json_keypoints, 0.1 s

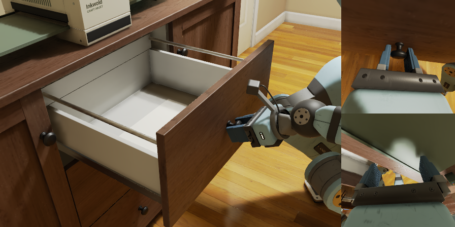R 669 -271 930, 0 0 -100, 0 -100 0, 94. L 530 205 697, 61 -61 -50, -71 -71 0, 34. Camera 772 828 1186, -11 -82 -56, -99 16 -4
{"right": {"points": [669.3, -271.0, 1049.9, 669.3, -214.0, 930.0, 669.2, -328.0, 929.9]}, "left": {"points": [456.7, 278.5, 756.8, 511.2, 185.7, 697.2, 549.6, 224.1, 697.3]}}

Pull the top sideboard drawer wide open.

{"right": {"points": [668.7, -270.6, 1050.7, 668.7, -213.6, 930.7, 668.7, -327.6, 930.7]}, "left": {"points": [450.9, 283.5, 756.5, 517.2, 203.1, 696.3, 531.4, 217.2, 696.3]}}
